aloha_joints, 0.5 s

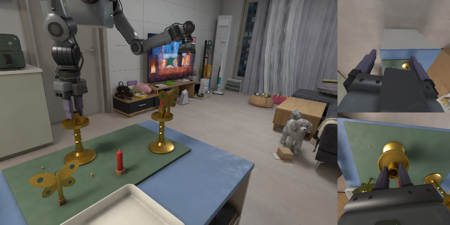R joints 3 110 -85 120 -8 -10 122, 78 -544 197, 0 0 -100, 48 88 0, 29. L joints 33 -13 -28 80 36 -115 36, 536 -19 332, -2 -17 -98, 61 -78 12, 94. Torso joints 723. Base. Camera 379 -1208 456, 6 94 -34, 100 -4 5
[0.578, -0.232, -0.494, 1.390, 0.626, -2.008, 0.623, 1.00, 0.049, 1.927, -1.476, 2.099, -0.135, -0.170, 2.128, 0.31, 0.723, 0.000, 0.000, 0.000]

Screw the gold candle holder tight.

[0.577, -0.231, -0.495, 1.392, 0.626, -2.010, 0.623, 1.00, 0.115, 1.922, -1.524, 2.100, -0.159, -0.178, 2.755, 0.21, 0.723, 0.000, 0.000, 0.000]
